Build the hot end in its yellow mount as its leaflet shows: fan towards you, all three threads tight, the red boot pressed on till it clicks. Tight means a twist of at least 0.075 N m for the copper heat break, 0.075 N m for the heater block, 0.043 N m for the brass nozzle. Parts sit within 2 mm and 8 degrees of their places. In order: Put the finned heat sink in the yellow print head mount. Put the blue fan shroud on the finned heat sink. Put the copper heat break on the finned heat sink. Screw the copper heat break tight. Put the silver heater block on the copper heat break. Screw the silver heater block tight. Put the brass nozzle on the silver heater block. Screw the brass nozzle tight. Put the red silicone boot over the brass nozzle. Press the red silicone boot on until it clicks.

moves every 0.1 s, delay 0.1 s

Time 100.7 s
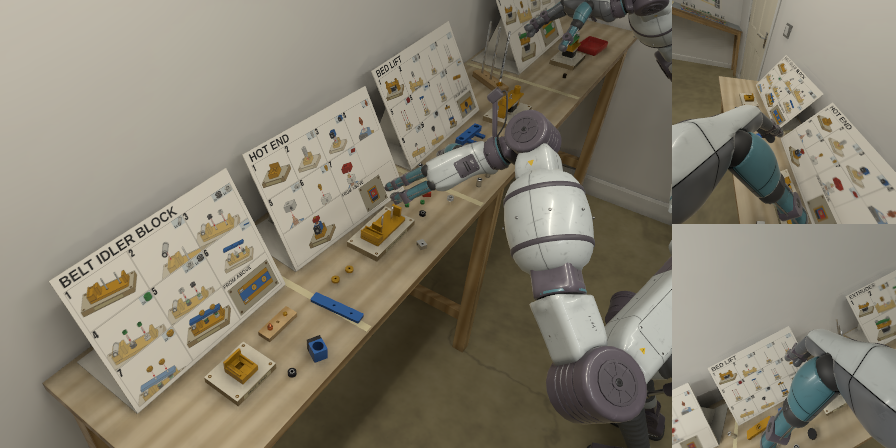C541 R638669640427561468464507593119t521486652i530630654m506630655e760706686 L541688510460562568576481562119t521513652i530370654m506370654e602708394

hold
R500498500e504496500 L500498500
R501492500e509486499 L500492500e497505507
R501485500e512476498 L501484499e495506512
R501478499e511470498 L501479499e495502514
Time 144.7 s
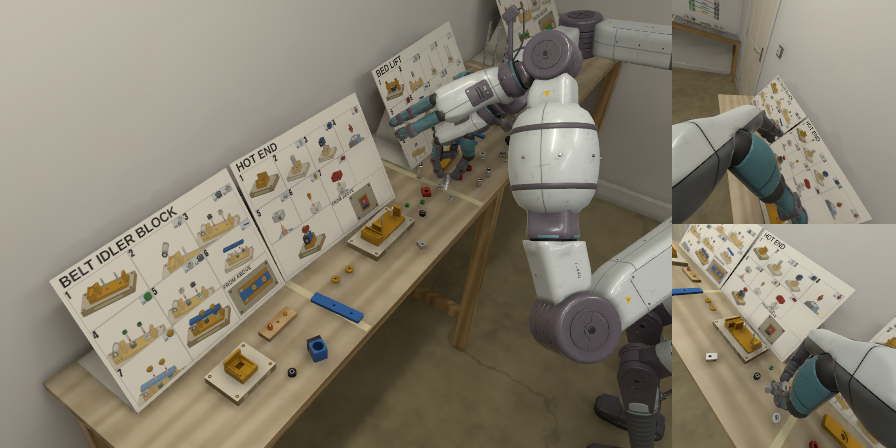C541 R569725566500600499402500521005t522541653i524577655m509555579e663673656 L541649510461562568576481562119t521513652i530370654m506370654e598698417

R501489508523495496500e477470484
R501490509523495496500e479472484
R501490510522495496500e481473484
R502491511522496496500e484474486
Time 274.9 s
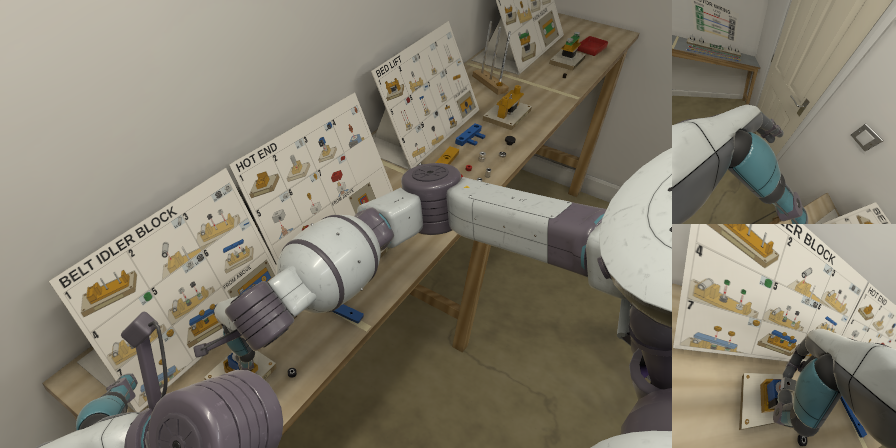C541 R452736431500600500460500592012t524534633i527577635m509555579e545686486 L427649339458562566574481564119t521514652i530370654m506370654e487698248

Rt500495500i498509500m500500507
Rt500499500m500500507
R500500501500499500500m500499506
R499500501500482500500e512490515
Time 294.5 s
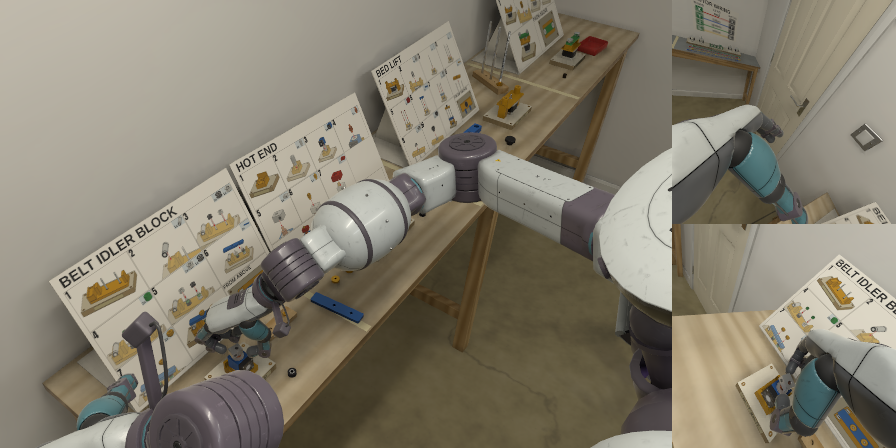C541 R451737431501600502400501497022t524529633i525587635m509554593e567675505 L427649339458562567574481564119t521514652i530370654m506370654e487698248

R500500500498463500500
R499499500498464500500e500494501
R499499499498465500500
R498500499498465500500
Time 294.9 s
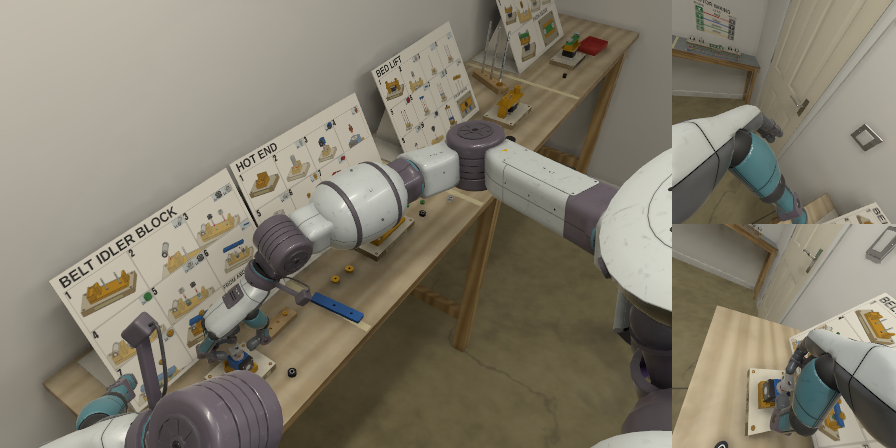C541 R451736431500600501415501448022t524529633i525587635m509554593e567673506 L427649339458562566574481564119t521514652i530370654m506370654e487698248

R499501499499464500500e486506491
R499501499499462500500e480504487
R499499498499460499500
R499499498499458499500
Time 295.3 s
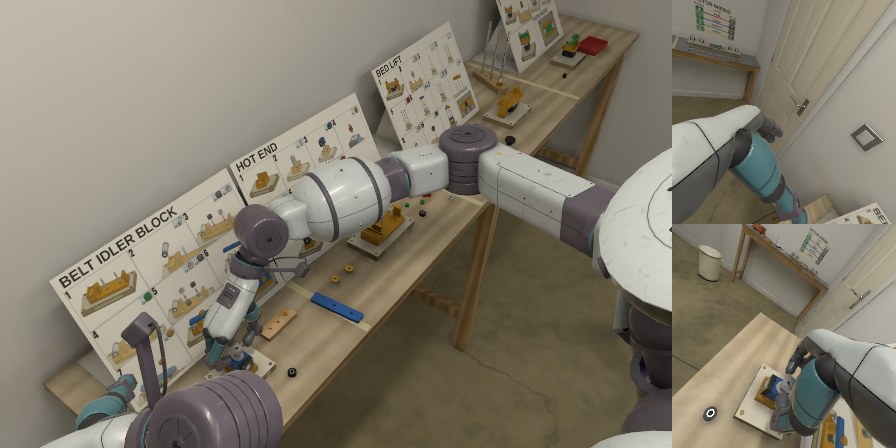C541 R450736431499600501451500413022t524529633i525587635m509554593e560675501 L427649339458562566574481564119t521514652i530370654m506370654e487698248

R500500497500452499500e460507470
R500501498500446499500
R500500497501442499500e447495456
R501500497501440498500t500502500i500498500
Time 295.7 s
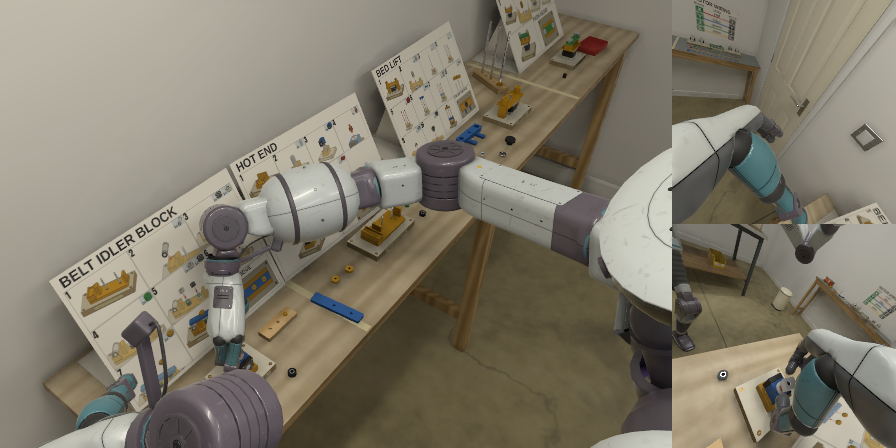C541 R450736431498600499517499401022t524529633i525587635m509554593e545678488 L427649339458562566574481565119t521514652i530370654m506370654e487698248

R501499497501440498500t500505500i500495500e452485452
R501499498501443498500
R501498499502463499500i501495500
R501499499502484499500t500502500i501495500
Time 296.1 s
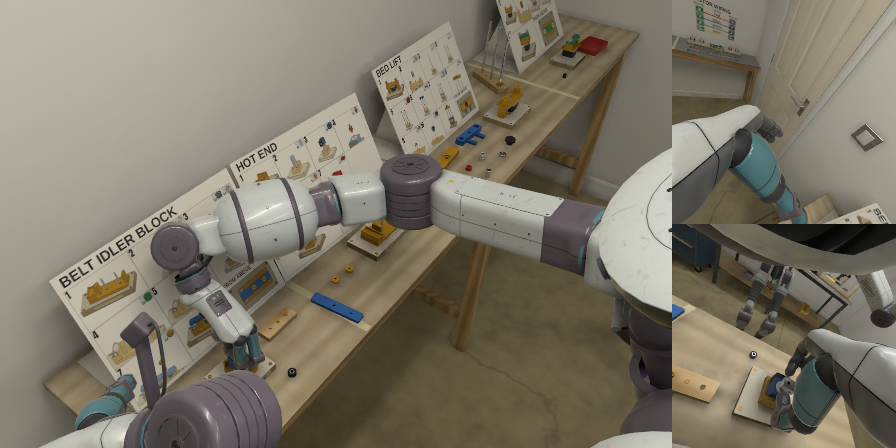C541 R451736430499600498582500443015t524533633i526583635m509554593e530673473 L427649338458562566574481565119t521514652i530370654m506370654e487698249

Ri501495500
Rt500502500i500495500
Rt500503499i500495500
R499500499501502500500t500504499i501495500
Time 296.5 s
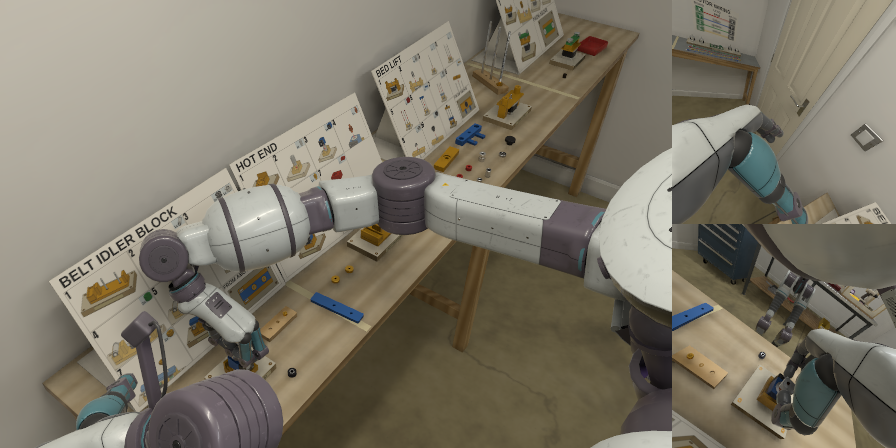C541 R451736430500600499585500448010t524535634i526576635m509554593e529673472 L427649339458562566574481564119t521514652i530370654m506370654e487698249

R499500499500511500500t500501500i500500501
R499500500500522500500t500502499i500497499m500500499e512503514
R500501502500538500500t501506497i501494496m500500496
R499501503500551500500t501509496i502491495e533508537
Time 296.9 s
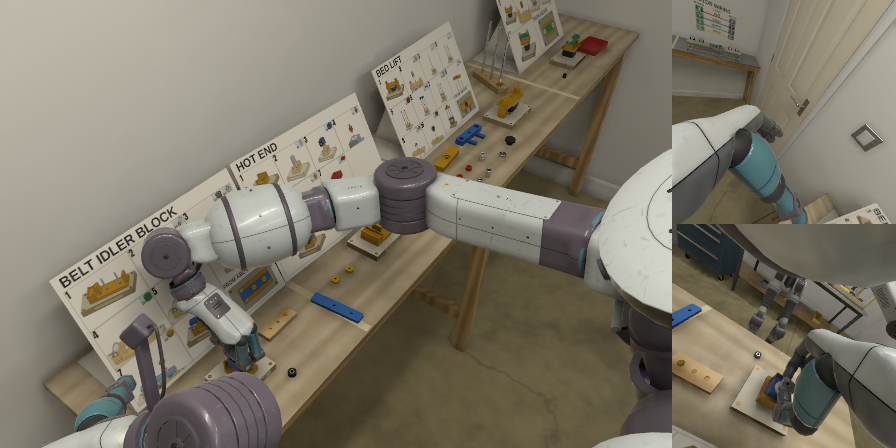C541 R450736429500600501573501432006t524538633i527574635m509554592e533674477 L427649338458562567574481564119t521514652i530370654m506370654e487698248

R500501503499558500500m500500496
R500498502499558501500t501509497i501491497m500500496e549505546
R501499502498557502500m500500496
R500498502498555502500m500500496e547491540
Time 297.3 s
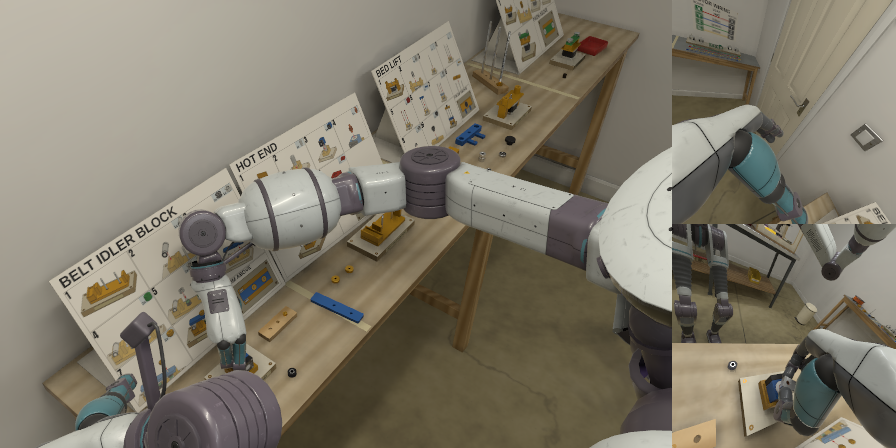C541 R450737430501600502504502400004t523539632i527572634m509555586e550676494 L427649339459562567574481564119t521514652i530370654m506370654e487698248

R500499502498549502500t502509497m500500496e538473533
R500499501499542502500e526454525
R501499501499537502500m500500496e517444517
R502500501499534502500e510441510
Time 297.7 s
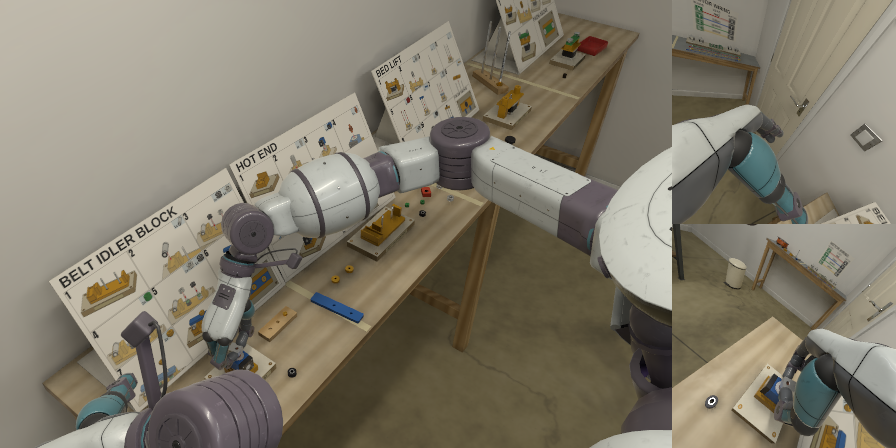C541 R450737431501600501443501418004t523539632i527572635m509555582e561661504 L427649339458562567574481564119t521514652i530370654m506370654e487698248

R502499502499531501500e507450505
R502500502499528501500t503509497m500501499
R501500502500527501500
R501500501500528501500
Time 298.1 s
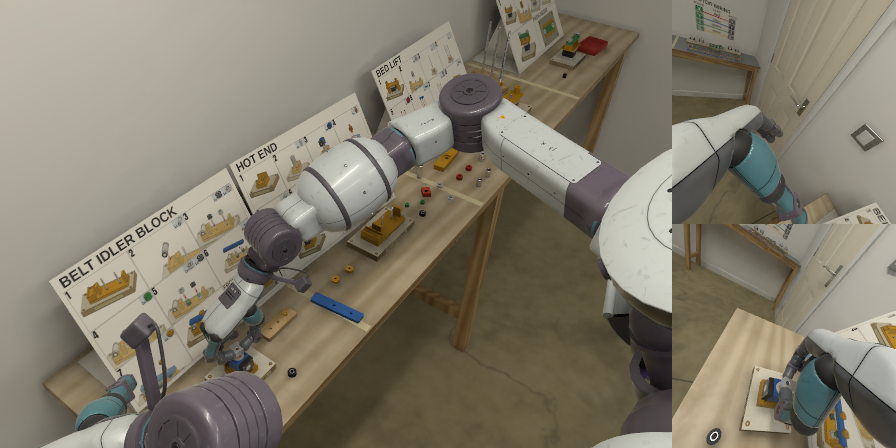C541 R450736431501600500417501445004t523539633i527572635m509555579e562647504 L427649338458562567574481564119t521514652i530370654m506370654e487698248

R502500500501529500500e498492498
R502500500501530500500
R501500500501531501500
R501500501501535501500e491508495
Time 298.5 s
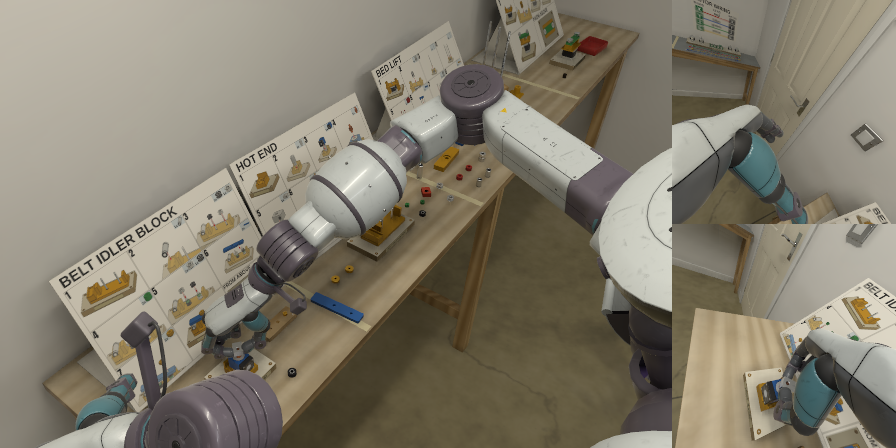C541 R451736431501600499401501487004t524539633i527572635m509556579e562646504 L427649338458562566574481564119t521514652i530370654m506370654e487698248

R501499501501541501500
R501500499501547500500e472506481
R501500499501553500500
R501499498502557500500e457506466
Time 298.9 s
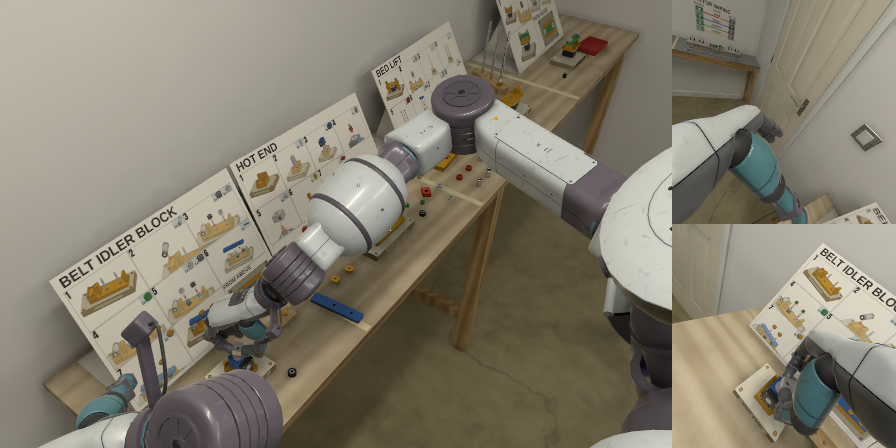C541 R451736432500600498410501544004t523539633i527572635m509556579e553649498 L427649339458562566574481564119t521514652i530370654m506370654e487698248

R501500498502558499500
R501499498502554499500e458509461
R501500498502534499500
R501499499503514499500
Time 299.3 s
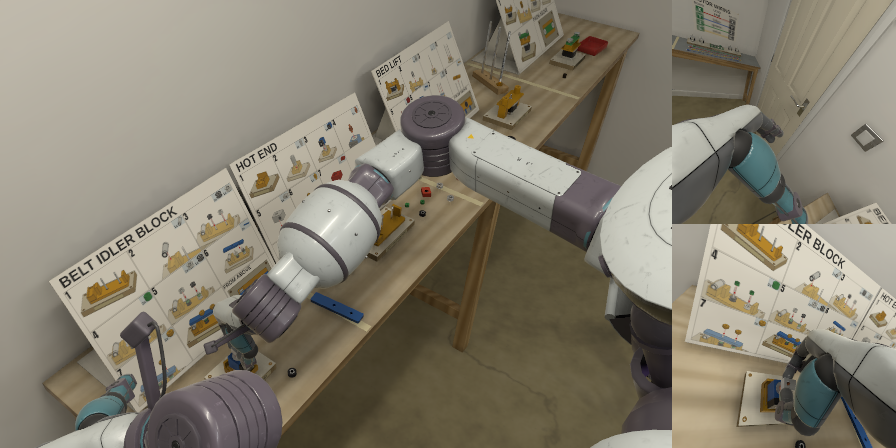C541 R452736431499600498464502593004t521539633i527572635m509556579e539653486 L427650339458562566574481564119t521514652i530370654m506370654e487698248

Rt506510496
hold
hold
hold
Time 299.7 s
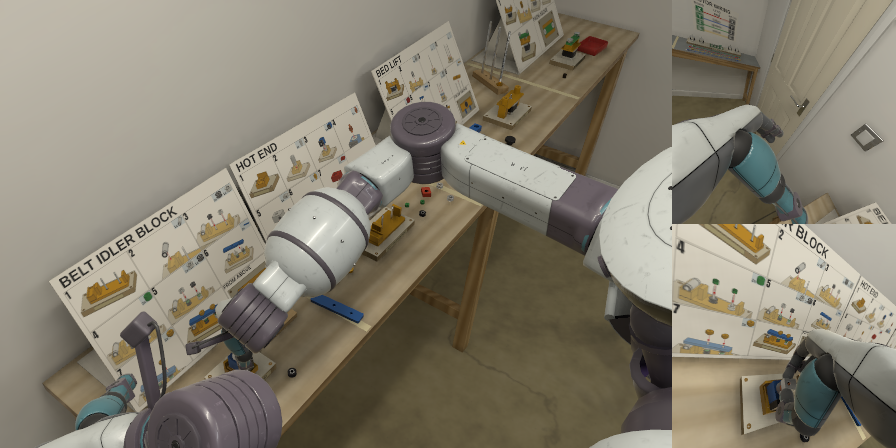C541 R452737431499600500468500595004t521539633i527572635m509556579e538653485 L427649339458562566574481564119t521514652i530370654m506370654e487698248

Rt505507497i501494497
Rt501502499i500498499
Rt500499500i500501500
hold
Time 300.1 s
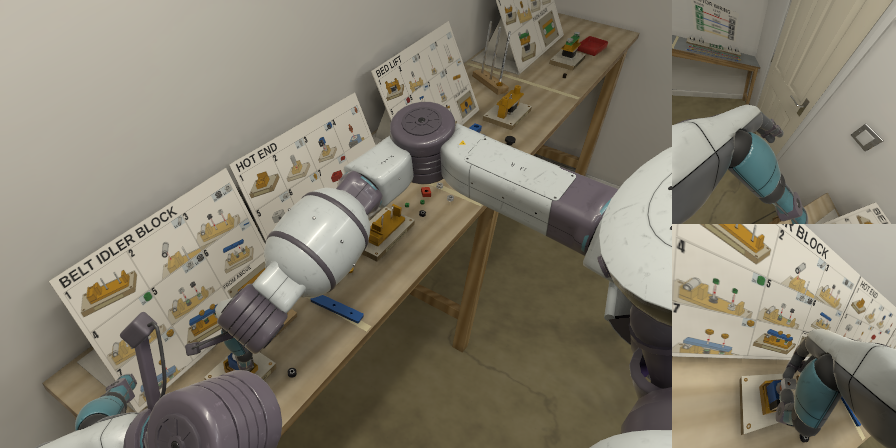C541 R452736431500600500468500595006t520538633i527573635m509556579e538653485 L427649339458562566574481564119t521514652i530370654m506370654e487698248

Rt501499500
Ri500501500
Rt501496500i499503500
Rt502493501i498509500m500499505
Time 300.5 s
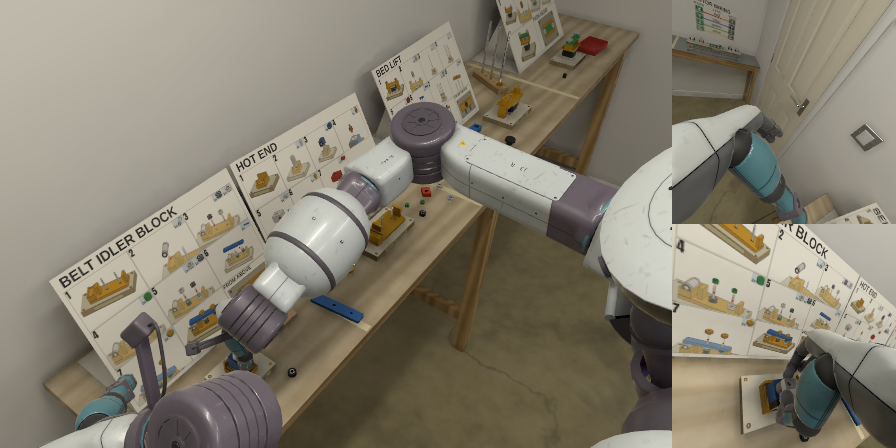C541 R452736431500600500469500595009t520536633i527575635m509556579e538653485 L427649339458562566574481564119t521514652i530370654m506370654e487698248

Rt503490500i498512499m500498509
Rt503495500i499509499m500498509
Rt502500500i500503500m500500508
Rt501503500m500501505
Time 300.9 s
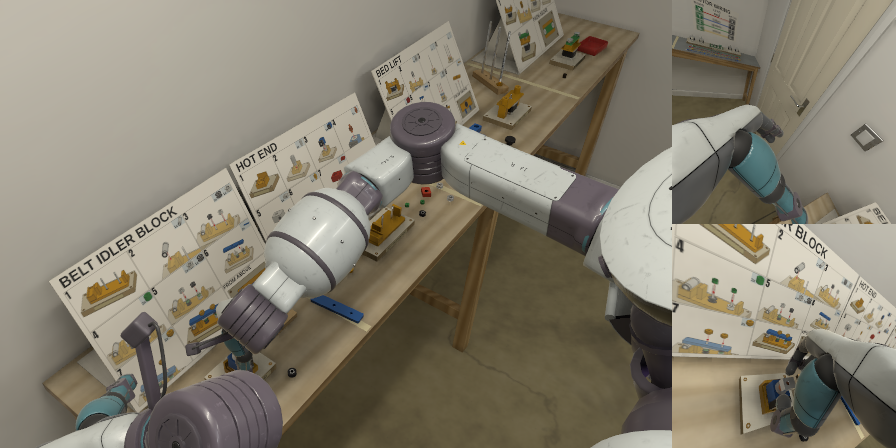C541 R452736431500600500469500595021t524529633i525587635m509553589e538653485 L427649339458562566574481564119t521514652i530370654m506370654e487698248

Ri500499500m500501503
Ri500499500
Rt500501500m500500501
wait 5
R500495500t500501500i500499500
R500489500i500498500
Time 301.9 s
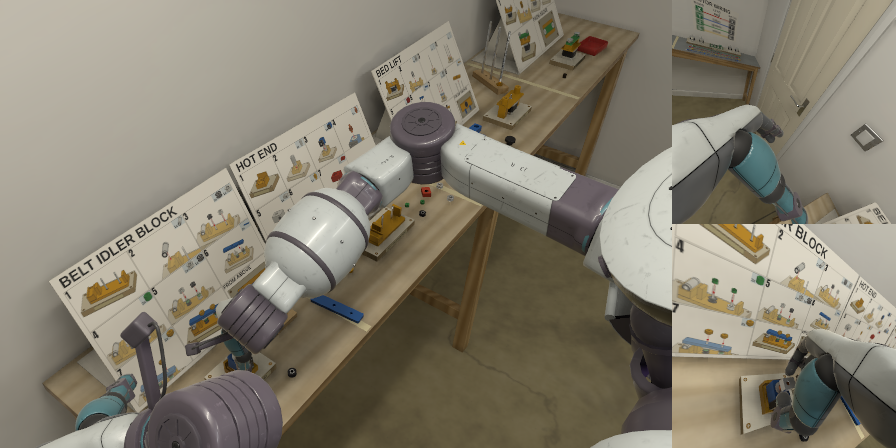C541 R452736431500600500469500595018t524531633i525585635m509554593e538652485 L427649339458562566574481564119t521514652i530370654m506370654e487698248

R500481501500497499500i500499500
R502477504500493498500t500501500i500499500
R505480510501486497500i500500501
R508488517501480496500e523483521
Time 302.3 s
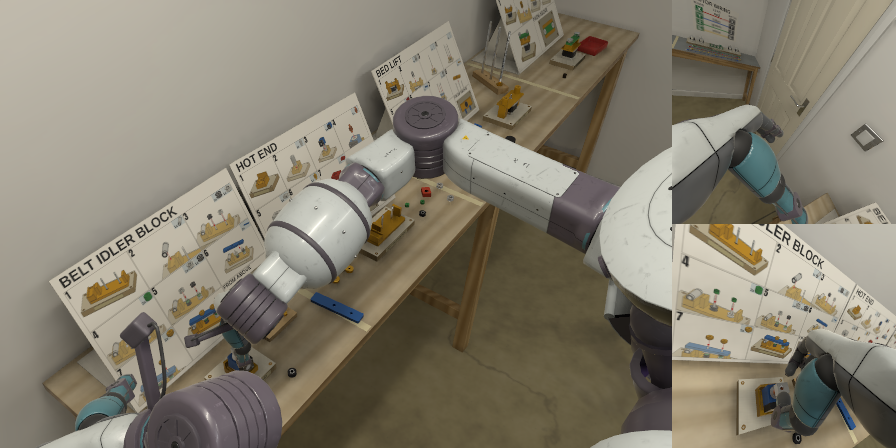C541 R452729432501600501463500593016t524533633i526584635m509554593e541648488 L427649338458562567574481564119t521514652i530370654m506370654e487698248

R510495522502476496500t500499500e528487525
R511499523502474496500t500499500e531490526
R511503522503473496500i500500499e532493525
R510502522503474497500e533493524
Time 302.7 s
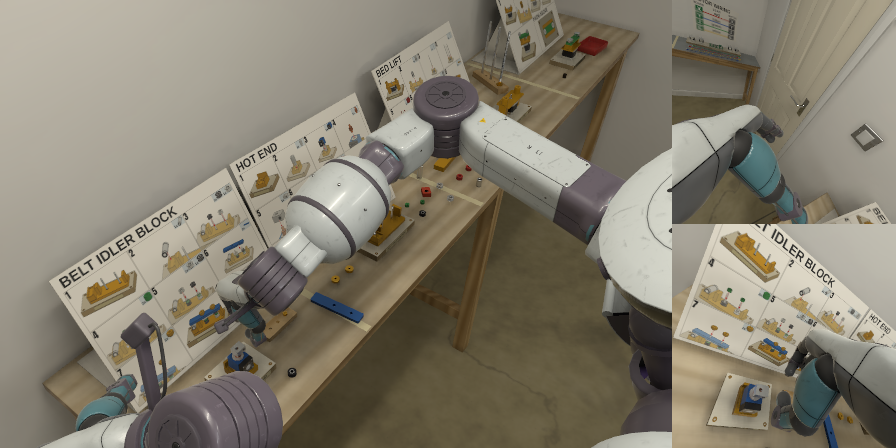C541 R456727441506600505434500575017t524532633i525584636m509554593e552643497 L427649339458562567574481564119t521514652i530370654m506370654e487698248

R510505521503474497500e533496523
R511507520503474497500e533499522
R510506521504473498500e533498520
R511507521504473498500e535499520
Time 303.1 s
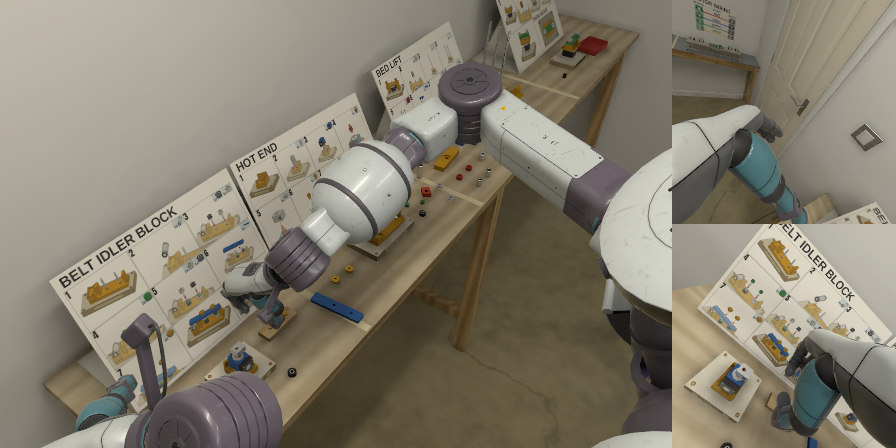C541 R460729449507599514411500546017t524532633i526584635m509554593e565642505 L427649338458562567574481564119t521514652i530370654m506370654e487698248

R511507521504474499500e535500519
R512508520504474499500e534502517
R512510520504474500500e534502516
R510509522504474500500e533500514
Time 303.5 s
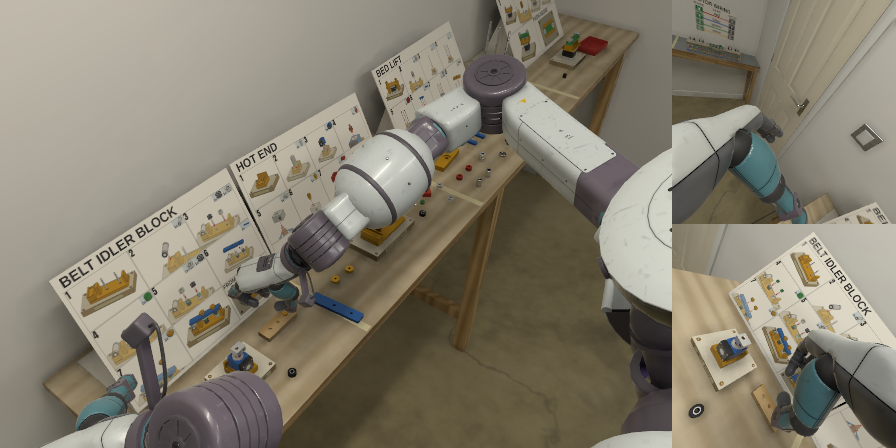C541 R465732458503597523401500510017t524532633i526584635m509554593e578642512 L427649339458562567574481564119t521514652i530370654m506370654e487698248

R512513521504475500500e532501513
R511513520504477500500e527501510
R509513516503481501500e521501507
R506513512502485501500
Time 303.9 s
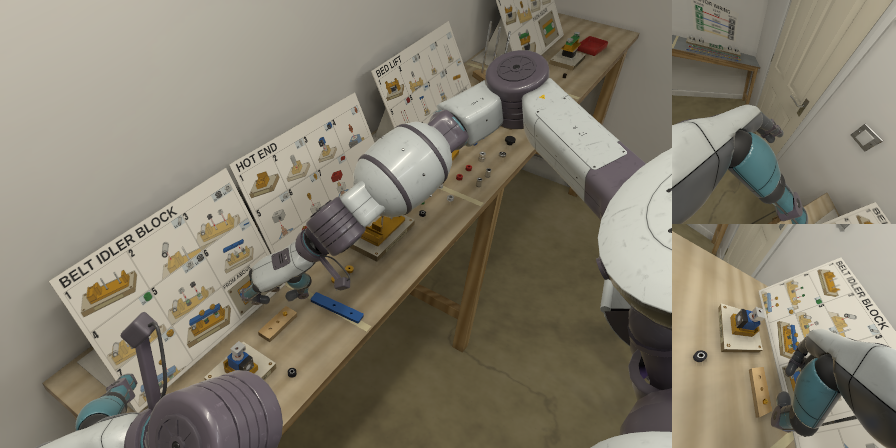C541 R469736466493596528403500477017t524532633i526584635m509554593e588642516 L427649339458562567574481564119t521514652i530370654m506370654e487698248

R504512507501490501500
R502510503500494500500
R500504501500497500500
hold
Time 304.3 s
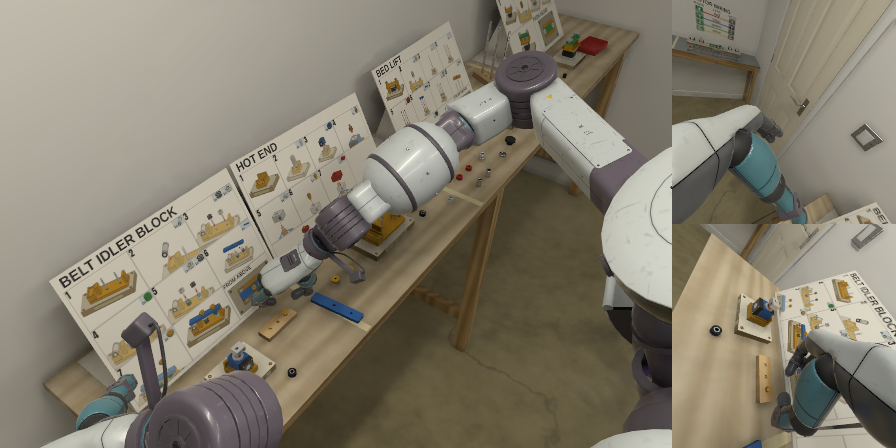C541 R470740469489595529407500464017t524532633i526584635m509554593e591643517 L427649339458562566574481564119t521514652i530370654m506370654e487698248

hold
hold
hold
R500506500494500497500t500503500i500497500
R500512501488500495500t500505500i501496500
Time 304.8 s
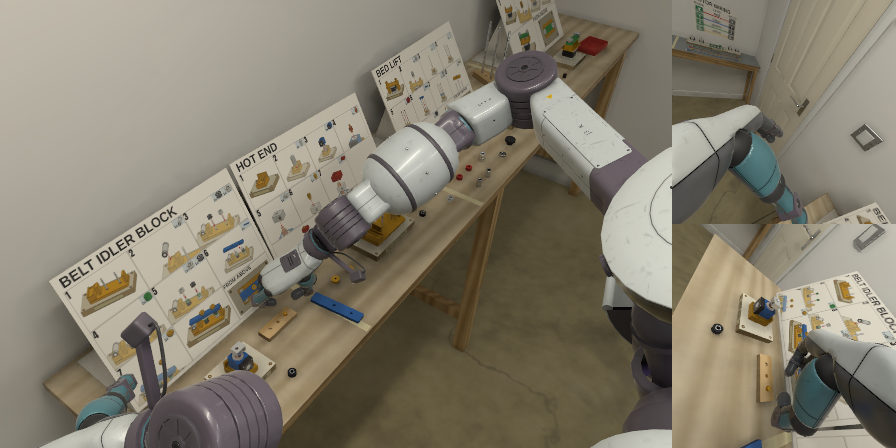C541 R470741468490596526407500463016t524533633i526583635m509554593e590643517 L427649339458562566574481564119t521514652i530370654m506370654e487698248

R499516502485500494500i501496500
R499518501484500494500i500496500e497510500
R499517501486500495500e499516501
R500516501488500496500t500501500e502518502
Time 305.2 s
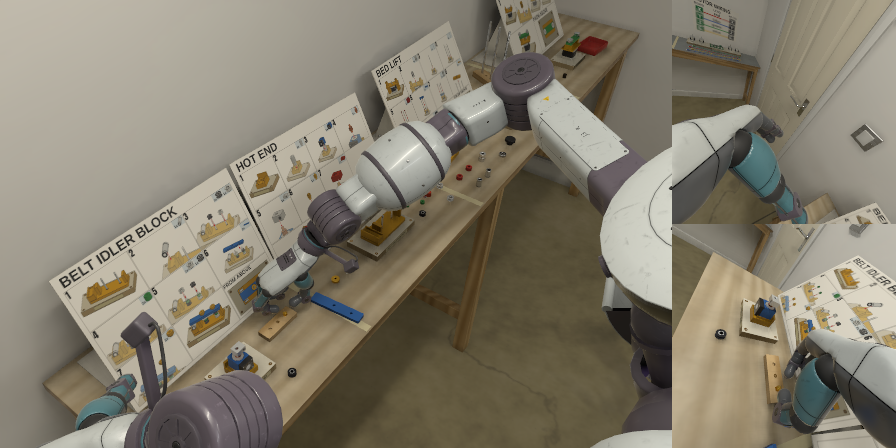C541 R470748468498600506407501463009t524537633i526578635m509554593e590646517 L427650339458562566574481564119t521514652i530370654m506370654e487698248

R499507501493500498500t500499500i500499500
R500505501t500500499i500498499m500500497
Rt500501500i500498500m500500501
Rt500505500i500496500m500500501
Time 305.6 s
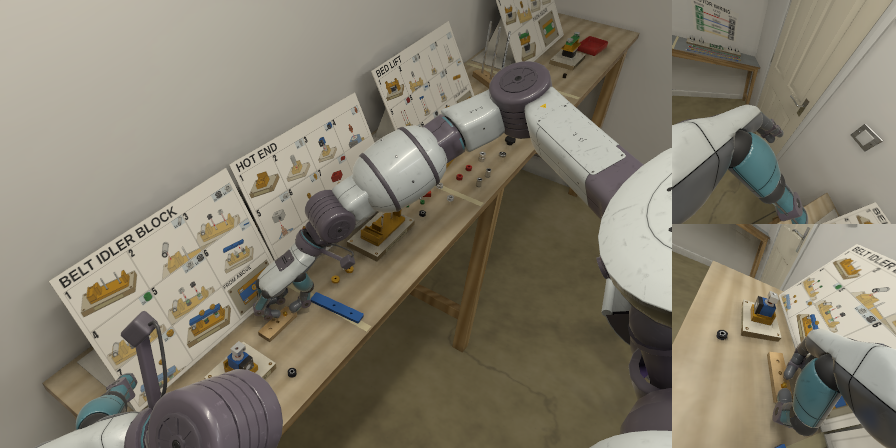C541 R470750468500600500407500463008t524537633i526577634m509554591e590649517 L427649339458562566574481564119t521514652i530370654m506370654e487698249

Ri500496501
Rt500504500i501496500
R500500500t500503500i501495500
Rt500503500i501495500
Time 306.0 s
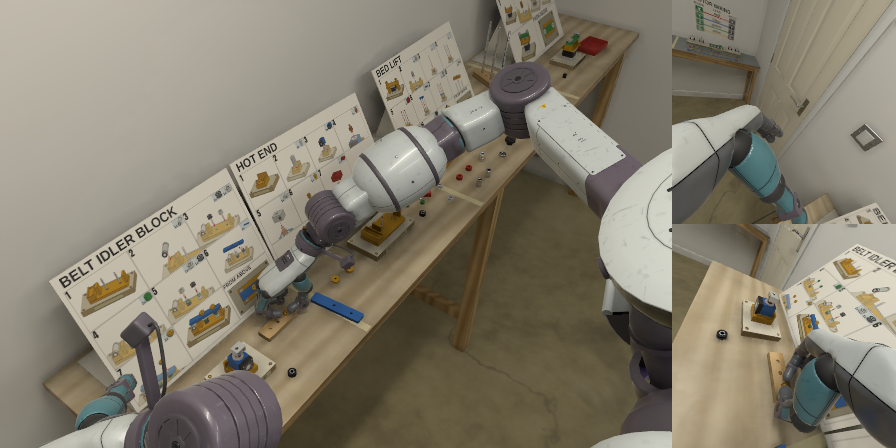C541 R470751468500600500407500463000t524543633i527571635m509554593e589649517 L427649339458562566574481564119t521514652i530370654m506370654e487698248

Rt500503500i500496500
Rt500504500i500496500
Rt500501500i500501500
Rt500501499i500498499m500500499
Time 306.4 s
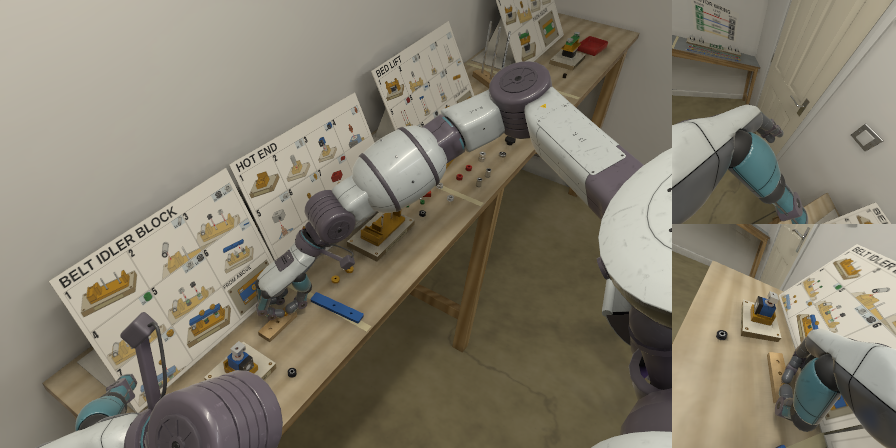C541 R470750468500600500407500463000t524545634i527568636m509554593e589649517 L427649338458562566574481564119t521514652i530370654m506370654e487698248

Rm500500497
Rt500502499i500497499m500499496
Rm500500496
Rm500500497
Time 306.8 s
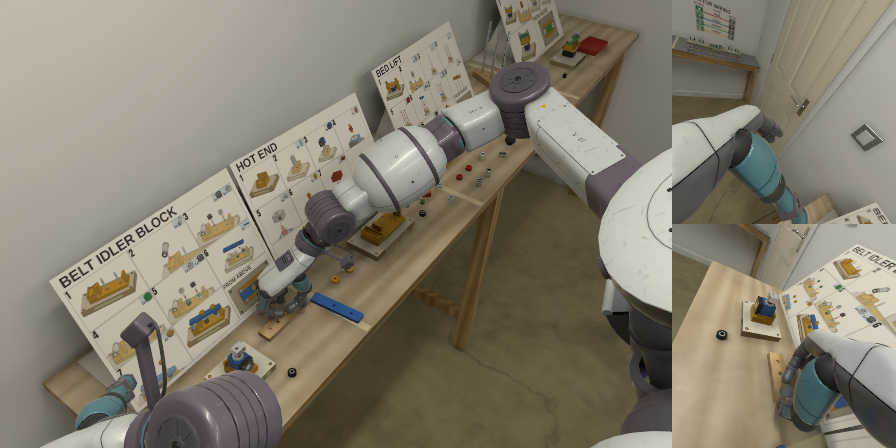C541 R470750468500600500407500463000t524545633i527568636m509554589e589649517 L427649338458562566574481564119t521514652i530370654m506370654e487698248

Rm500501497
hold
hold
R500495500
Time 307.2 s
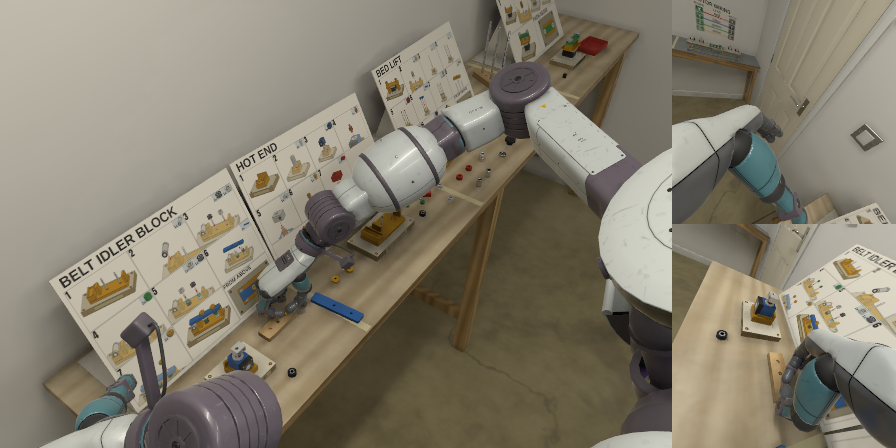C541 R470750468500600500407500463000t524545633i527568636m509555586e589649517 L427649339458562566574481564119t521514652i530370654m506370654e487698248

R500488500
R499481498499495500500
R498478495499488500500
R495478491500481500500
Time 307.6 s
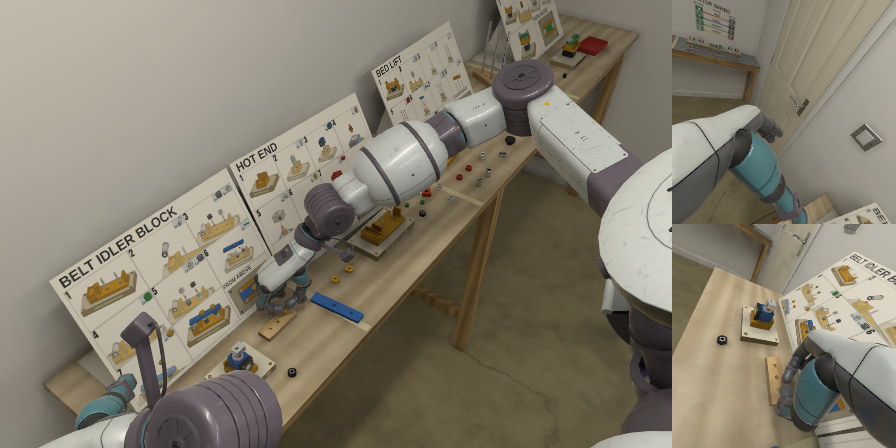C541 R470744467500600500410500457000t524545633i527568636m509555586e591647517 L427649339458562566574481564119t521514652i530370654m506370654e487698248

R492480487500476500500e487504496
R491482482500472499500
R490483481499471500500
R490487480499471499500
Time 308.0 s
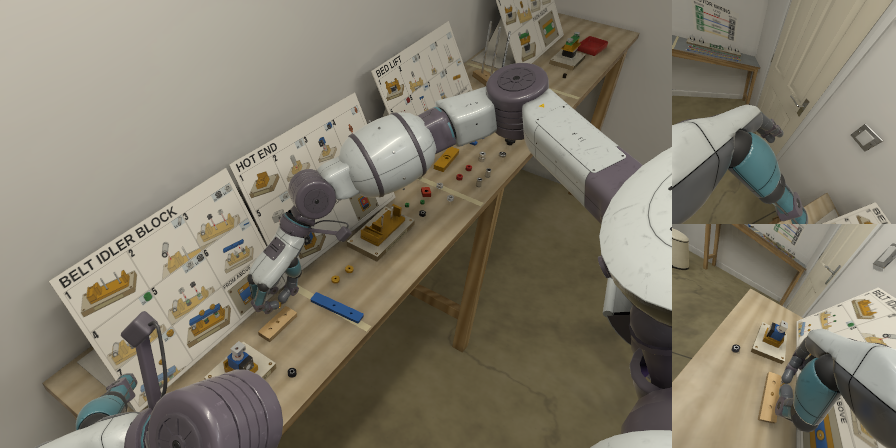C541 R466736461499600500431500427000t524545633i527568636m509555586e585651515 L427649339458562566574481564119t521514652i530370654m506370654e487698248

R490488481499471499500e469510488
R490489481500470499500
R490490481500470500500
R490491480500471500500
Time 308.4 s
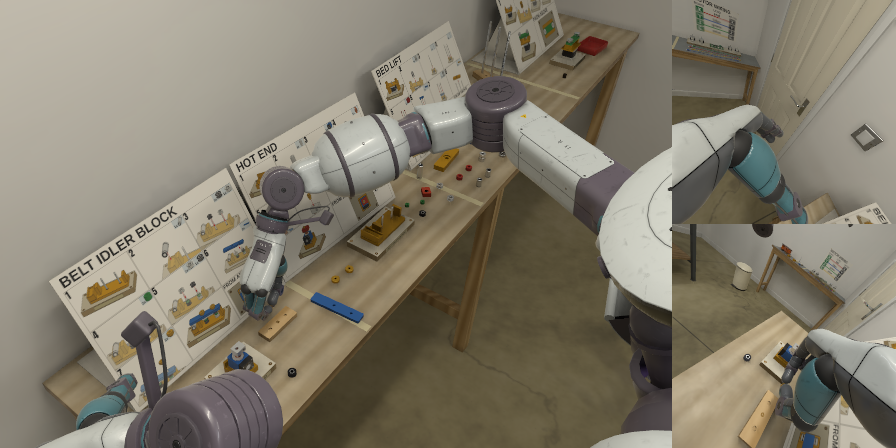C541 R463732454499600500466500406000t524545633i527568636m509555586e573655510 L427649339458562566574481564119t521514652i530370654m506370654e487698248

R490491480500471499500e461503479
R490492481501471499500e458500476
R489491481501471499500e459499474
R489492480501471499500e460500472
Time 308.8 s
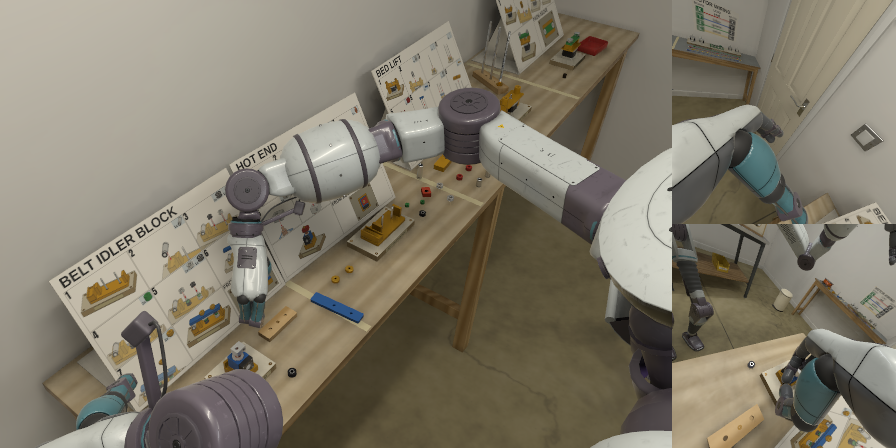C541 R459728446499600499506499400000t524545633i527568636m509555586e558656502 L427649339458562566574481564119t521514652i530370654m506370654e487698248

R489493480501471499500e460499470
R489494479501471499500e461499468
R489494479501471499500e461498466
R489495478501471499500e462497464
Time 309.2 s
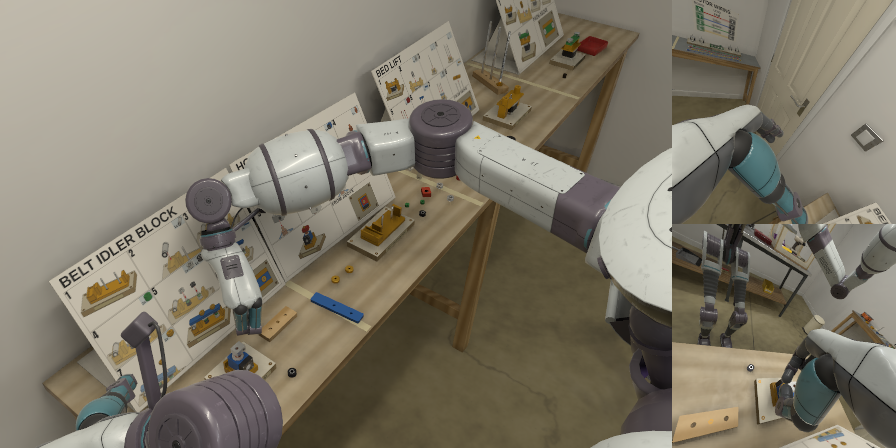C541 R455726439499600499540499408000t524545633i527568636m509555586e547656493 L427649339458562566574481564119t521514652i530370654m506370654e487698248

R489497479501472499500e466497464
R491501482501476500500
R493505486502482500500
R496508492502488500500
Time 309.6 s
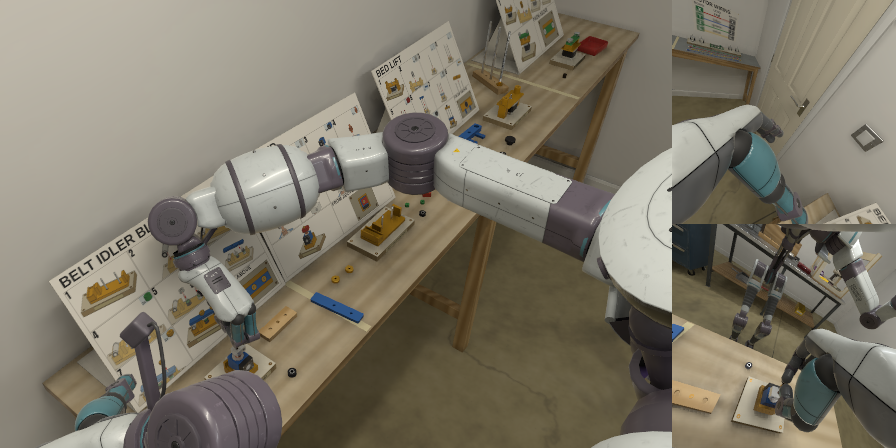C541 R451725431500600499572499430000t524545633i527568636m509555586e532656478 L427649338458562566574481564119t521514652i530370654m506370654e487698248

R498507496501492500500
R499504500
hold
R500500500
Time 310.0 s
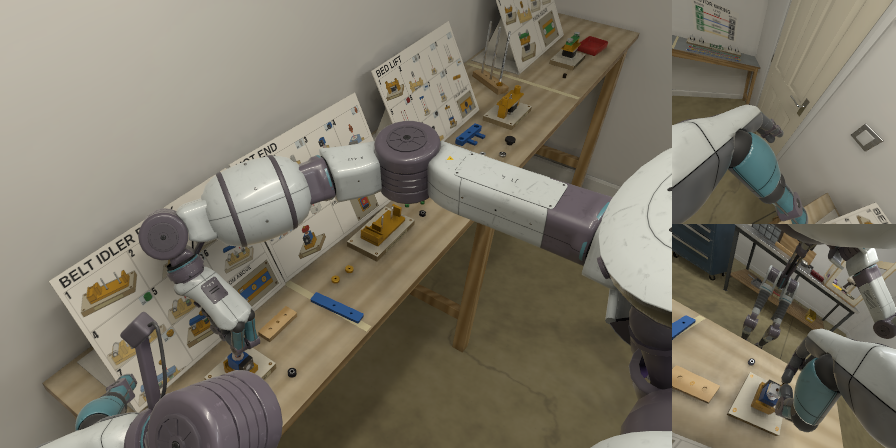C541 R450727430500600500577500436000t524545633i527568636m509555586e530657476 L427649339458562566574481564119t521514652i530370654m506370654e487698248

hold
hold
hold
R501505502
R501510503500501500500
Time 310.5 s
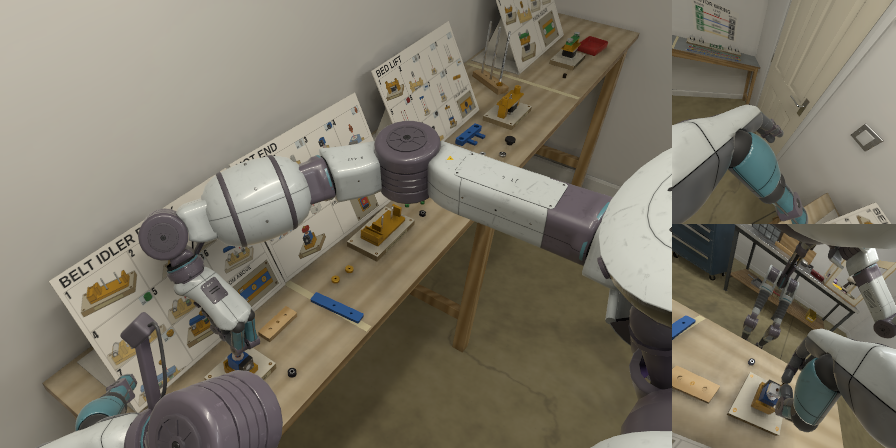C541 R451727430500600500576500436000t524545633i527568636m509555586e530657476 L427649339458562566574481564119t521514652i530370654m506370654e487698248

R501511502
R500506500
R500502499
R501502498
